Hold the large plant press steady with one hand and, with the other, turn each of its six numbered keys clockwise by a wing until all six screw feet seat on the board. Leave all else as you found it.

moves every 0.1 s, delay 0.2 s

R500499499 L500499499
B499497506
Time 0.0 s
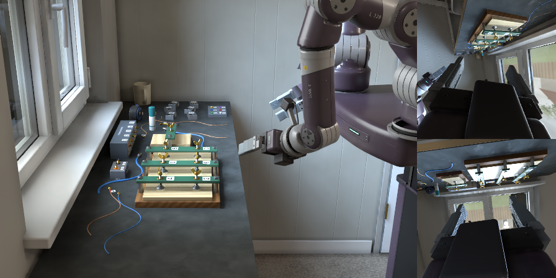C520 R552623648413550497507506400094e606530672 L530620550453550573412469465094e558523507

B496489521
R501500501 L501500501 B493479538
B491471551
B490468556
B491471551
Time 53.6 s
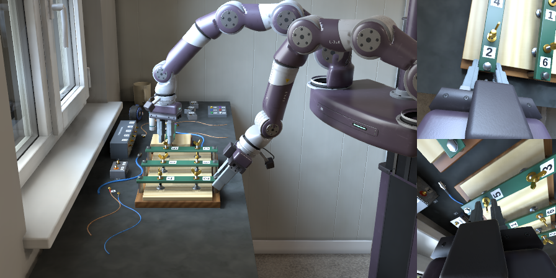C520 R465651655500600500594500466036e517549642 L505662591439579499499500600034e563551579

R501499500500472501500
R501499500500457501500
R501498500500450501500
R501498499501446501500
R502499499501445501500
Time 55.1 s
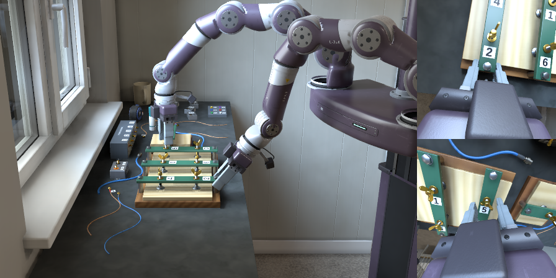C520 R465650655499600500451500587043e517549642 L505662591439579499499500600034e563551579

R501498500501466500463
hold
R501499499500506501500
R502499499500524500500
R502499500500538499500
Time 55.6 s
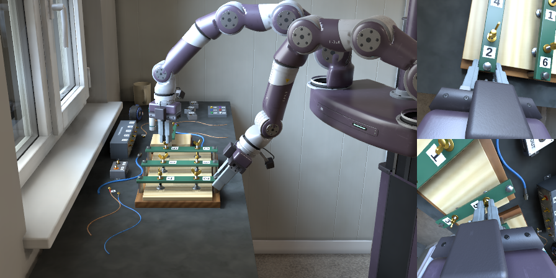C520 R465650655500600500406500535002e517549642 L505662591439579499499500600034e563551579

R502499500499548499500
R502499500499553500500
R502499499500554500500
R502499499500554499500
R502499499499554499500
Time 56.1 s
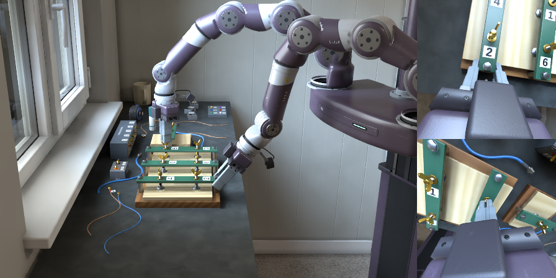C520 R465650655499600500452500588003e517549642 L505662591439579499499500600034e563551579

R502499499499554499500
R502499500499554499500
R502499500499554499500
R501499500500554499500
R501499500500554499500
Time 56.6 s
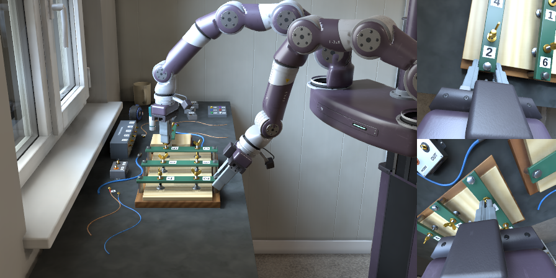C520 R465650655500600500550500587003e517549642 L505662591439579499499500600034e563551579

R501498499500554500500
R501498499499549500500
R502498500499541500500
R502498500500531500500
R502498500500524500500
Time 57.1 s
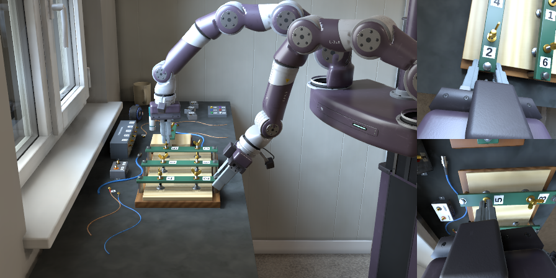C520 R465650655500600500600500506003e517549642 L505662591439579499499500600034e563551579

R502498500500518500500
R502498500500514500500
R502498500500511500500
R502498499500509500500
R502498499500507500500
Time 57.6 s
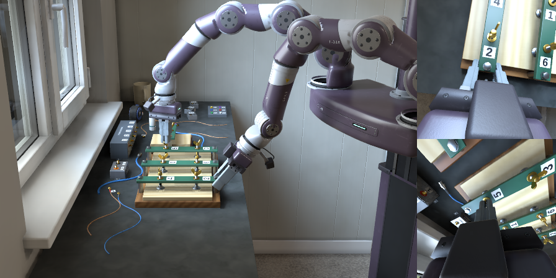C520 R465651655500600500593500463003e517549642 L505662591439579499499500600034e563551579

hold
hold
R502498500500501500537
hold
hold
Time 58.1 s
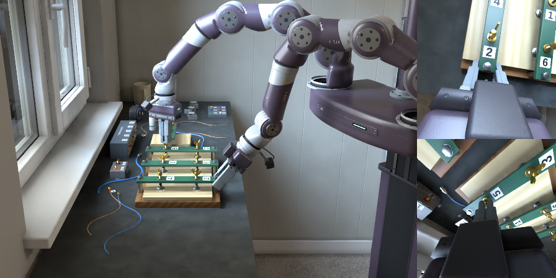C520 R465651655499600500589500455005e517549642 L505662591439579499499500600034e563551579

R501499499
R501498499
R501492499
R502487499500499500500
R504488497501489500500
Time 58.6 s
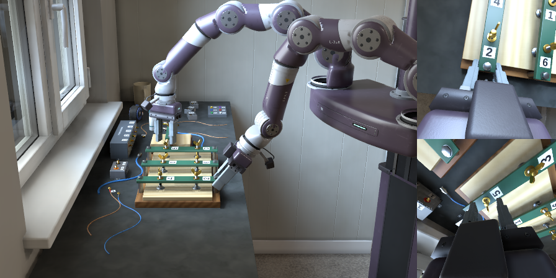C520 R465650655500600500589500455042e517549642 L505662591439579499499500600034e563551579

R507493493501477500500
R510495489500463500500
R513495486500451500500
R515495484500446500500
R515496484500446500500
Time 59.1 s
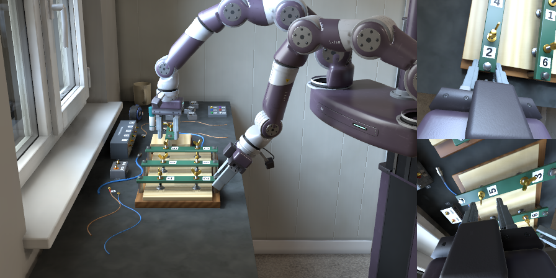C520 R468646652500600500600500496042e519544640 L505662591439579499499500600034e563552579

R514496484500447500500
R515497485500446500500
R515497485500446500500
R515497484500446500500
R514498484500446500500
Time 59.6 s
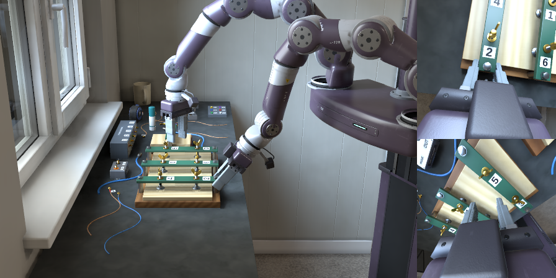C520 R475644643500600500556500583042e522537635 L505662591439579499499500600034e563552579

R514499484500447500500
R514499485500447500500
R515499485500446500500
R515500484500446500500
R514501484500446500500
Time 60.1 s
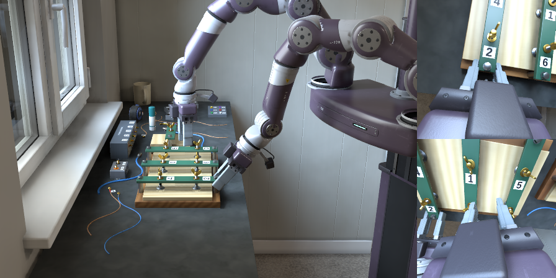C520 R482644635500600500460500592042e525533630 L505662591439579499499500600034e563552579

R515501485500446500500
R514502486500448501500
R512502488500458501500
R509501491500470500500
R505501495500483500500
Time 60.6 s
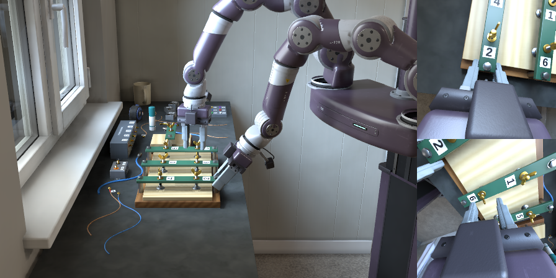C520 R489645627500600500401500517042e528530626 L505662591439579499499500600034e563552579

R502500498
hold
hold
R501502499500498500500
R501507498500496499485
R501509498
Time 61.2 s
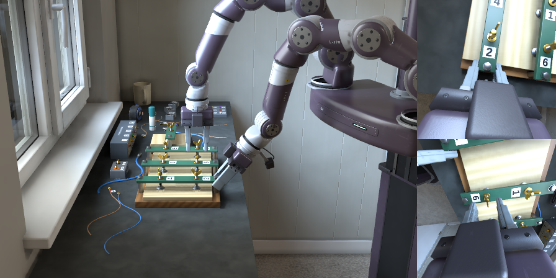C520 R490646625500600500400500496042e528530624 L505662591439579499499500600034e563552579

R501508499500499500500
R501504500
R502501500
hold
R501499499500500501490
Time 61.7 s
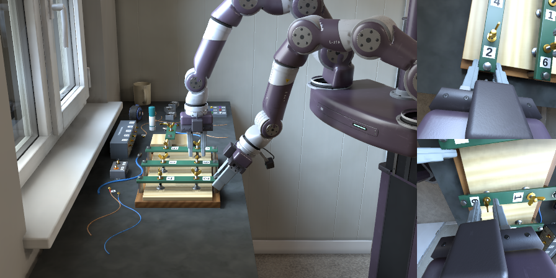C520 R490650625501600500400501492027e526533624 L505662591439579499499500600034e563552579

hold
R501500500500500500500
hold
R501499500500500500488
R501498499500501500500
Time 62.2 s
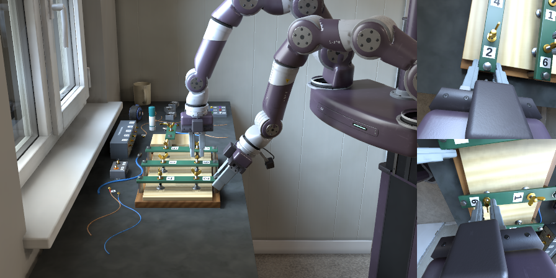C520 R490650625500600500400500492017e526534624 L505662591439579499499500600034e563552579

R501498499500505500500
R501498499500520500500
R501498499500536500500
R501498499500547500500
R501498499500552500500
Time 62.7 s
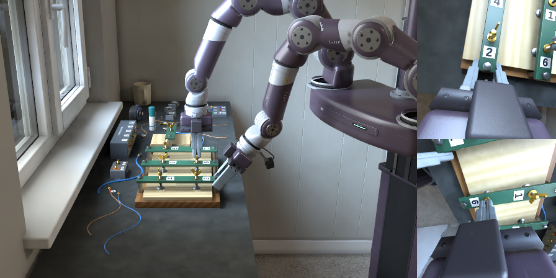C520 R490650625501600500400501505003e526534624 L505662591439579499499500600034e563552579

R501498499500554500500
R501498499500555499500
R501498499500555499500
R502498499500554500500
R502498499500554500500
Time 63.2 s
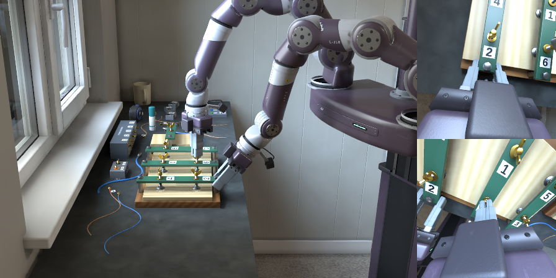C520 R490650625500600500447500585003e526534624 L505662591439579499499500600034e563552579

R502498499500555499500
R502498499500555499500
R501498499500555500500
R501498499500554500500
R501498499500554500500
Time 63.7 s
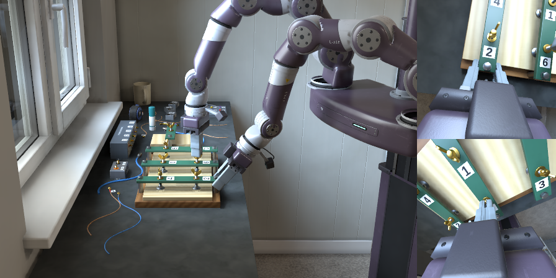C520 R490650625501600501545499589003e526534624 L505662591439579499499500600034e563551579

R501498499500550500500
R501498499500543500500
R501498499500526500500
R501498499500509501540
hold
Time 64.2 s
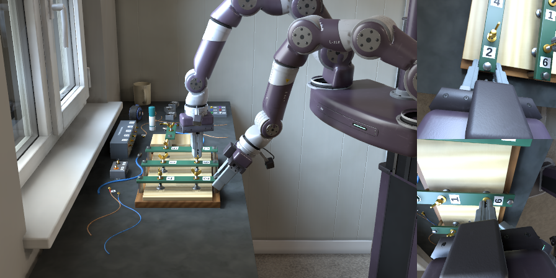C520 R490651625501600500599499516003e526534624 L505662591439579499499500600034e563552579

hold
hold
R502500500500497500500
R502500500500482500500
R502499500500464500500
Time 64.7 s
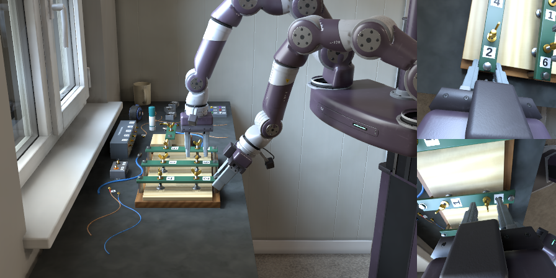C520 R490650624500600500600500508043e526533624 L505662591439579499499500600034e563552579

R501498499500453500500
R501499499500448500500
R501499500500445500500e503503501 Le499500500
R502499500500445500500
R502498500499445501500
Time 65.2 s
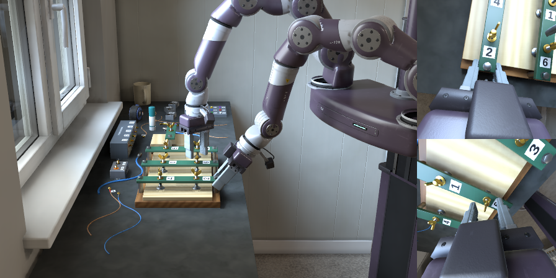C520 R490650624500600500574500568043e526534624 L505662591439579499499500600034e563552579

R502498499499445500500
R501499499500445500500
R501500499500445501500
R501499500500445501500
R502499500500445501500
